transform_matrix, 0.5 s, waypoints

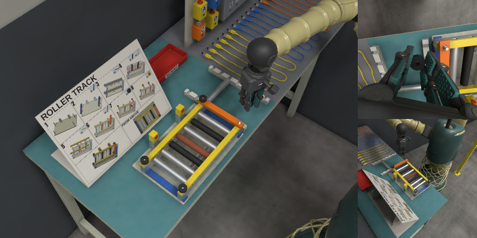R 588 -168 121, 0 0 -100, 58 81 0, 24. Base. Camera 424 652 1151, 27 -51 -82, -88 -47 0
matrix: -0.815 0.579 0.001 0.588 0.579 0.815 0.002 -0.168 0.001 0.002 -1.000 0.121; gripper: 0.024
base: 0.000 0.000 0.000

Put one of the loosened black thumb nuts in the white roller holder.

matrix: 0.081 0.997 0.006 0.586 0.997 -0.081 0.002 -0.209 0.003 0.006 -1.000 0.112; gripper: 0.014
